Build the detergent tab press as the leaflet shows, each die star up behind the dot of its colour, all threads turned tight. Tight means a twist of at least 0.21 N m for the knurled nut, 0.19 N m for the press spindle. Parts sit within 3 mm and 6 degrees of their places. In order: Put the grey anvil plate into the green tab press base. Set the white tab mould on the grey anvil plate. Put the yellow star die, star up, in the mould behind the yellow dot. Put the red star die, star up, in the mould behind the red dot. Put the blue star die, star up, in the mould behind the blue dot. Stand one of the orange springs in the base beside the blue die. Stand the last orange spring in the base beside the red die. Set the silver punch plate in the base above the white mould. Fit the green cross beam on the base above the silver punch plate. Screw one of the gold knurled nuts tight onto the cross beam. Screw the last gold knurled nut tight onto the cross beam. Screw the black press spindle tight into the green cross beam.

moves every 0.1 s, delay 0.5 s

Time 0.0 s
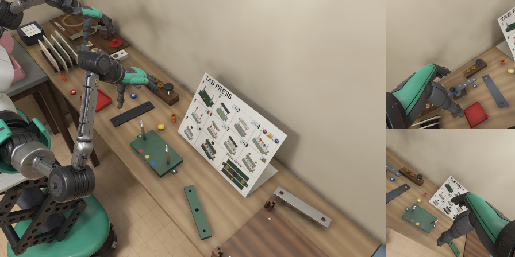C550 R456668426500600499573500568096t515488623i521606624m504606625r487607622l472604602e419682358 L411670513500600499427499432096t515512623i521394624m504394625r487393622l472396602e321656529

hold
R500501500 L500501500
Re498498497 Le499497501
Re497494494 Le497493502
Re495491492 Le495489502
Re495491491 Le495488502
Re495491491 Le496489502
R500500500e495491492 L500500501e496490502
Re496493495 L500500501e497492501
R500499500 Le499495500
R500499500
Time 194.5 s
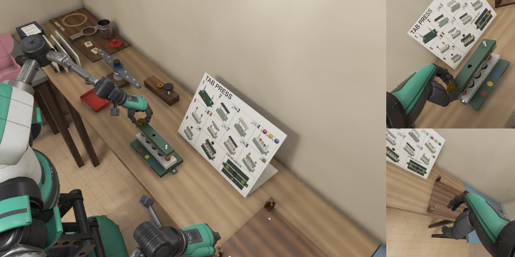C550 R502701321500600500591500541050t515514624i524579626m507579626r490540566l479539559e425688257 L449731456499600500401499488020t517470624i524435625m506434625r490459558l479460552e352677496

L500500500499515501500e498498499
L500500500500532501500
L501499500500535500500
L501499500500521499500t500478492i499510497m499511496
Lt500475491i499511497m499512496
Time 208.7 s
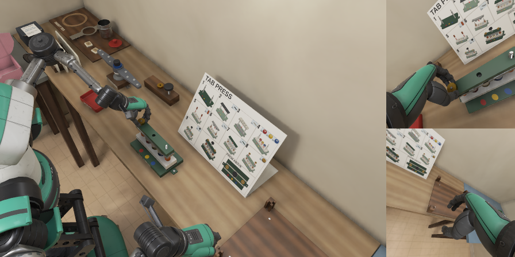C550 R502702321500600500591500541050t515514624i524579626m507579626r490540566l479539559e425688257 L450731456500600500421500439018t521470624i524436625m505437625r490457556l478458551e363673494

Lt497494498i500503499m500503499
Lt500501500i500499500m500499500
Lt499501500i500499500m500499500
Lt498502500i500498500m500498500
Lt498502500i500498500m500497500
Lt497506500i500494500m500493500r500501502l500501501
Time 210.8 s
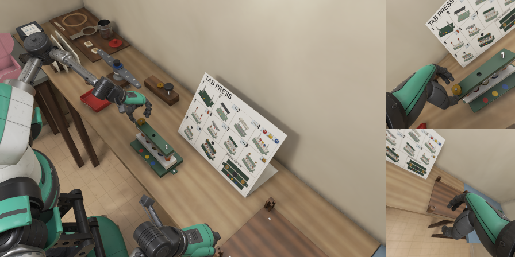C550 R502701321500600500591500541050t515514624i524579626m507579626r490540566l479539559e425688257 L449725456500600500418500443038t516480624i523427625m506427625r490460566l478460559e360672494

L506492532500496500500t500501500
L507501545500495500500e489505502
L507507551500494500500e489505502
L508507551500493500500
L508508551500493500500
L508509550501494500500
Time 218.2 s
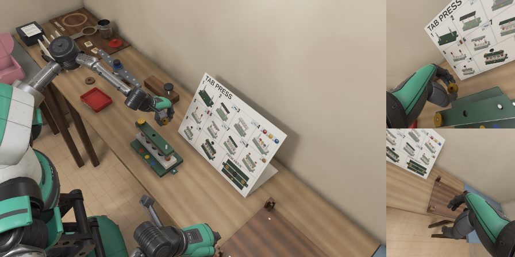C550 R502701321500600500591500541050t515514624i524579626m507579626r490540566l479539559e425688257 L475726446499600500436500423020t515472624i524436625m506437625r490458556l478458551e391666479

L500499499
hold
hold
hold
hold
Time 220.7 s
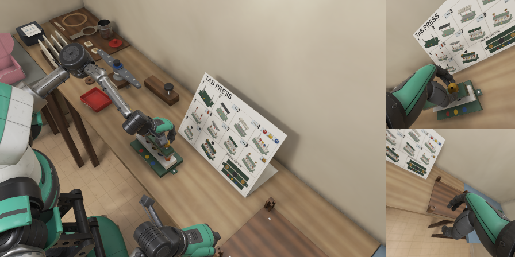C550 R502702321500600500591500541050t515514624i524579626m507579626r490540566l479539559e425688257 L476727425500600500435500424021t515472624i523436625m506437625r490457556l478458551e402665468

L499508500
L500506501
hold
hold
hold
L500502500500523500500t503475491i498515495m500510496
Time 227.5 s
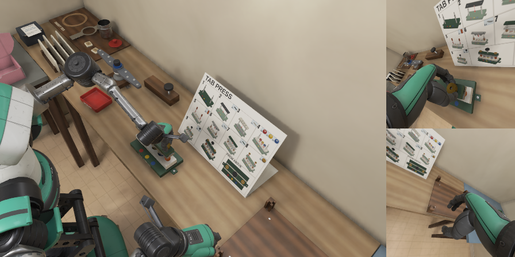C550 R502702321500600500591500541050t515514624i524579626m507579626r490540566l479539559e425688257 L477730425500600500463500407021t516472624i524437625m506435625r490460559l479460553e405663461

L498500501499549500500r500498499
L499500501500547500500
L499500501500545500500e493517510
L499499501499544500500e501526506
L500499501499545501500e509540502
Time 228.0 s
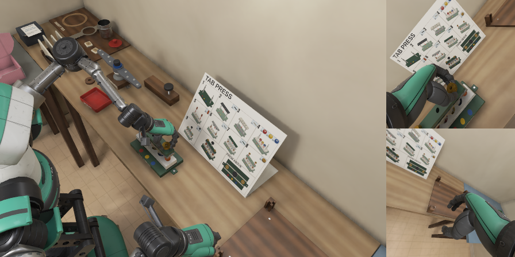C550 R502702321500600500591500541050t515514624i524579626m507579626r490540566l479539559e425688257 L476730425500600501401500484020t516471624i524437625m506434626r490458556l478459551e389667480

L500499502499547501500
L500499502499550500500
L501499501500553500500
L501499501500556500500
L501499501500556501500e541501456
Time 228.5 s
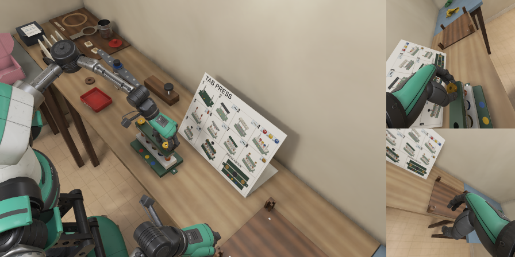C550 R502701321500600500591500541050t515514624i524579626m507579626r490540566l479539559e425688257 L476730425500600501422500563020t515471624i524438625m506434626r490457556l478458551e388681485

L501499501500556501500t499492498i499504499m500506498
L501499500501556500500t500501500i500501500m500501500e539490441
L501499499501532500500i500499500m500499500
L500499499501488500500t499501500i500498500m500498500
L499500501501456500500t499501500i500498500m500497500e473504546
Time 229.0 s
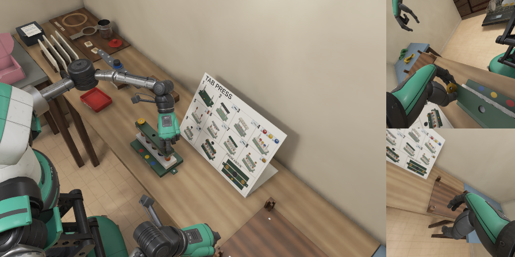C550 R502701321500600500591500541050t515514624i524579626m507579626r490540566l479539559e425688257 L476731426500600500507500600020t515471624i524438625m506434626r490457556l478458551e405689470

L499499502500445500500t499501500i500498500m500497500
L499499501500443500500t500505500i499492500m500495500r500502504l500501503e459498547
L499499499500443500500i499492499
L499500498499445500500t500503500i499495500r500502507l501502506e462486531
L500500499499449499500i500499500r500500504
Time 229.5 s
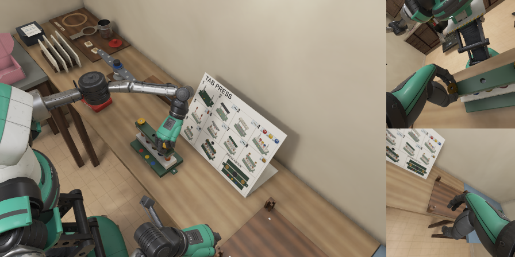C550 R502702321500600500591500541050t515514624i524579626m507579626r490540566l479539559e425688257 L476731425501600500544500590025t515474625i525435626m506433626r490457556l478458551e408688465

L500500500500452499500i500501500r500500504l500500503e477471512
L500500500500455499500l500500502
L500499500500456499500r500500502l500500502
L500500499500456500500
Re500500501 L500500499500455500500r500501501e510494492
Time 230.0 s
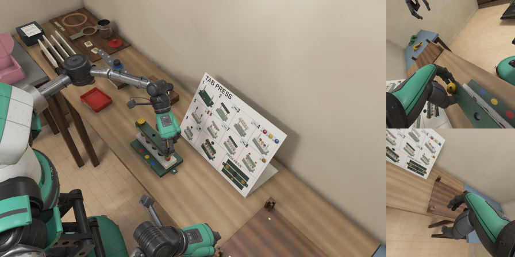C550 R502702321500600500591500541050t515514624i524579626m507579626r490540566l479539559e425688257 L476731425499600500447499585037t514479625i524427626m506428626r490459562l479460556e390683484

L501500500500452499500r500501501
L502499500500448499500
L501498500500445499500t501495500i500503500m501504500
L501499500500444500500t501494500i500505500m501506500
L501500500500444500500t500494500i500505500m500506500e536496461
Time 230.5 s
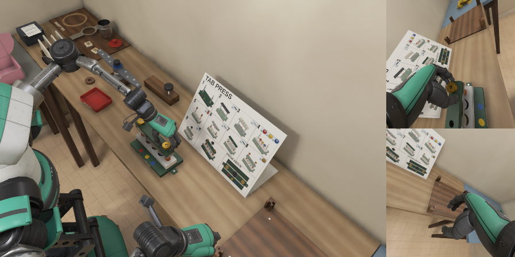C550 R502701321500600500591500541050t515514624i524579626m507579626r490540566l479539559e425688257 L476731425499600500402499519036t514479625i524428625m506427626r490459565l478461559e387672483

L500500500501444501500t500497500i500505500m500506500
L500499500501443501500t500500499i500505500m500506499e531505457
L499501499500443501500i500505500m500501499e526501456
L499501499500454501500i500505500e518493461
Re500500499 L500499499500494501500t501494499i499501499m500503499e502485489
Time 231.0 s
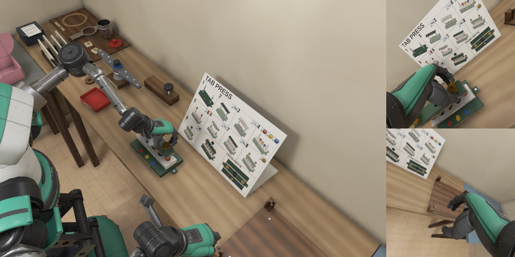C550 R502701321500600500591500541050t515514624i524579626m507579626r490540566l479539559e425688257 L476730425501600499429500429028t515475625i524431625m507432626r490460566l478461559e403669468

L499499499500534501500t501488498i499504498m500507498r500500498l501500498
L497500500500553501500t501484497i499506498m499510497r500500497
L498499500500556501500t500487497i499506499m499508498r500500497l501500497
L498500500500556501500t498486496i499507498m500508497r500500497
L498500500500556501500t498485496m500509497r500500497l500500498
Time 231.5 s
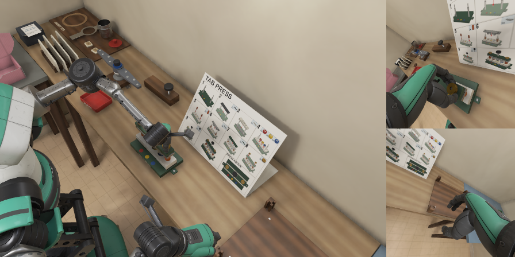C550 R503701321500600500591500541050t515514624i524579626m507579626r490540566l479539559e425688257 L477730425501600500511500401024t515475624i524437626m506434625r490460566l478461559e412667451

L497500500500556500500t498484495i499508497m500509496r500500497l500500498e464507540
L497500501500556500500r500500497l500499498
L498500501500552501500t497484495r500499497l500499498
Re500501500 L498500501499549501500e480516519
L498500501499546500500t497486496m499511496r500499498l500499498
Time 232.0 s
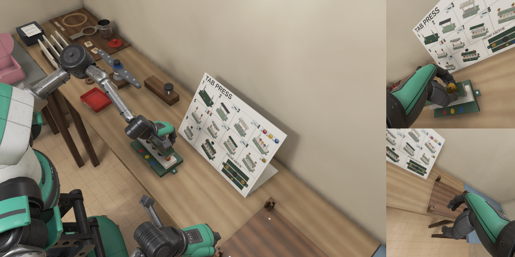C550 R502702321500600500591500541050t515514624i524579626m507579626r490540566l479539559e425688257 L477731425500600500425500434021t517472624i524437625m506436626r490460562l479461556e398665472

L499500502499544500500
L500499502499544500500e503531505
L500499502499547500500t500485496r499499499l500499499e512542499
L500499502499550501500e521542490
L500499502500553501500
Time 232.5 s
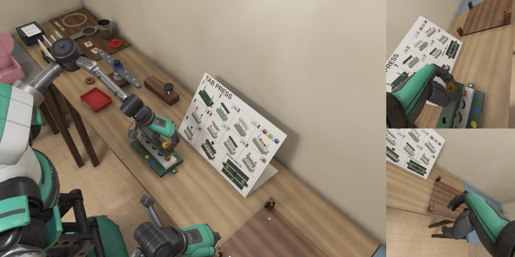C550 R502702321500600500591500541050t515514624i524579626m507579626r490540566l479539559e425688257 L476731425499600501403499524020t515471624i524437625m506434626r490459558l479459553e386672484

L501499502500555500500i499507498r500498499
L501499502499556501500
L501499501499557501500t499488497i499505499m500508497r500499500e541494453
L501499501500557501500t499495499i499502499m500503499r500501500
L501499500500552501500t500501500i500499500m500499500
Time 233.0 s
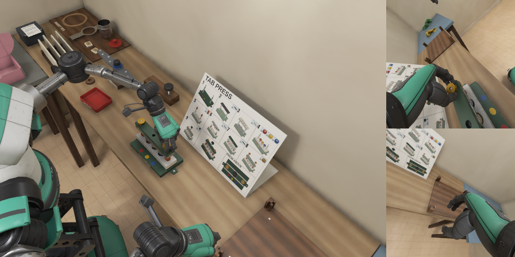C550 R502701321500600500591500541050t515514624i524579626m507579626r490540566l479539559e425689257 L476731425500600501455499589020t515472624i524438625m506435626r490458556l478458551e394689481

L501499500500515501500m500499500r500501500e511496481
L500499500500472500500t499502500i500499500m500499500
L498500501500450500500t498501500i500498500m500497500e466505552
L498500501499444500500t499505500i500495500m500494500r500500501l500501501
L499499500499443500500i499494500m500494500r500501502l501502503
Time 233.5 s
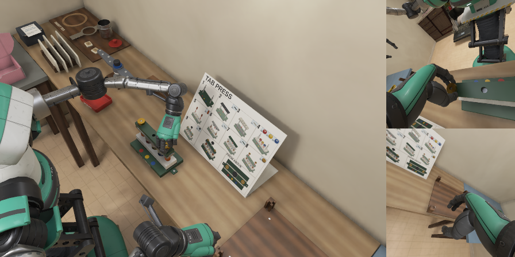C550 R502701321500600499591500541050t515514624i524579626m507579626r490540566l479539559e425688257 L476731426501600500553499585022t516472624i524436625m506434626r490457556l478458551e414688456

L500499499499444499500i499495500m500497500r500501506l501503504e459493537
L499499498499447499500r500501505l500501504
L499499498499449499500l500501503
L499500499499452499500r500500502e481479511
L500499500499454499500r500500502l501500502
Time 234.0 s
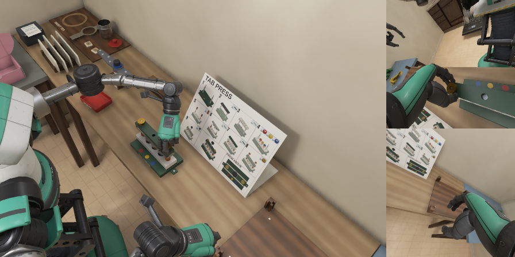C550 R502701322500600499591500541050t515514624i524579626m507579626r490540566l479539559e425689257 L476731426500600501496499600031t515477625i525431625m506429626r490458557l478458552e399689477

L501499500499454499500r500500502
L501499499499452499500r500500502l500500502e507492494
L500500499500450500500r500500502l500500502
L501499500500447500500r500500502
L502499500500444500500t500497500i500502500m501503499
